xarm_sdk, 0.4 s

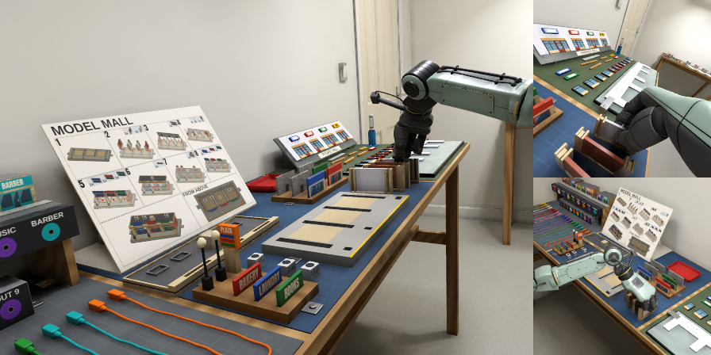R 435 -442 57, 25 -9 -97, -25 -97 2, 0, tips 20 47 148, 31 67 150, 8 67 150, -13 49 73. Base. Camera 523 670 281, 24 -95 -21, -97 -23 -10
arm.set_servo_cartesian([435.4, -442.0, 57.4, 178.6, -15.0, -13.9])
arm.set_gripper_position(2)
arm.move_thumb(19.5, 47.2, 148.5)
arm.move_index(31.2, 66.5, 149.8)
arm.move_middle(7.7, 66.5, 149.6)
arm.move_ring(-13.4, 48.7, 72.8)
base.move(0.0, 0.0, 0.0)

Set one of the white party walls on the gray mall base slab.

arm.set_servo_cartesian([435.9, -440.8, 103.0, 178.6, -15.1, -13.9])
arm.set_gripper_position(0)
arm.move_thumb(20.6, 59.3, 144.5)
arm.move_index(30.0, 60.7, 147.9)
arm.move_middle(8.0, 61.1, 147.4)
arm.move_ring(-13.5, 50.5, 68.3)
